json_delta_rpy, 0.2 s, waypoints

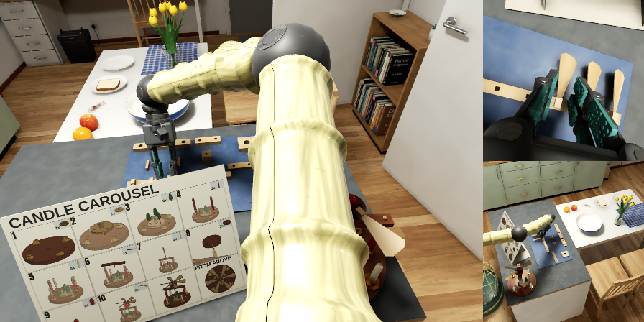R 792 -22 78, -46 -2 -89, -3 100 0, 26. Base. Camera 158 -214 698, 73 -3 -69, -8 -100 -4

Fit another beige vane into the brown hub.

{"arm": {"position": {"x": -1.0, "y": 0.5, "z": -24.7}, "rotation": {"roll": 0.0, "pitch": 0.1, "yaw": 0.0}}, "base": {"forward": 0.3, "left": 0.1, "turn_left": 0.0}}
